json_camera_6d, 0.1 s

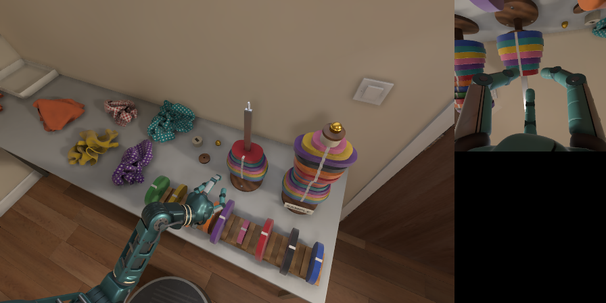R -35 116 763, 46 -49 74, -65 -76 -9, 43, tips 0 -30 152, 26 15 152, -25 15 152. Base. Camera 1692, -6 -57 -82
{"arm": {"position": [-0.035, 0.116, 0.763], "rotation": [-0.606, 0.438, 0.664, -0.649, -0.755, -0.094], "gripper": 0.043, "thumb": [0.000, -0.030, 0.152], "index": [0.026, 0.015, 0.152], "middle": [-0.025, 0.015, 0.152]}, "base": [0.000, 0.000, 0.000]}

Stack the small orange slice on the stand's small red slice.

{"arm": {"position": [-0.044, 0.138, 0.763], "rotation": [-0.586, 0.575, 0.571, -0.702, -0.712, -0.005], "gripper": 0.043, "thumb": [0.000, -0.030, 0.152], "index": [0.026, 0.015, 0.152], "middle": [-0.026, 0.015, 0.152]}, "base": [0.000, 0.000, 0.000]}
